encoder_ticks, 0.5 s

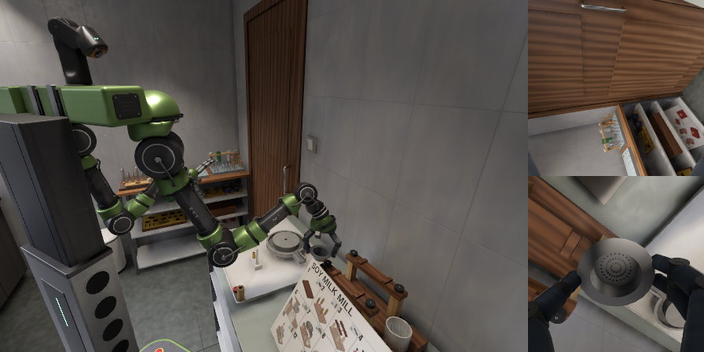R joints 48 17 109 -22 -92 -152, 383 -623 217, -1 1 -100, -10 99 1, 73, tips 0 -46 146, 12 44 147, -12 46 147. L joints -18 6 126 -2 -101 -2, 599 57 311, 90 -28 -33, -30 14 -94, 126, tips 0 103 127, 12 -102 129, -12 -102 129. Torso joints 679. Base. Camera -381 -786 805, 83 43 -36, 46 -89 -1
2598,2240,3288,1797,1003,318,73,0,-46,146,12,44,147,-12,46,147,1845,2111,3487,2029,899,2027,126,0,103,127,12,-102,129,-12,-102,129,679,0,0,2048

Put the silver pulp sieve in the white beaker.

2737,2383,3056,1888,1134,217,59,0,-43,146,12,42,147,-12,43,147,1846,2110,3487,2029,899,2027,126,0,103,127,12,-102,129,-12,-102,129,679,0,0,2048
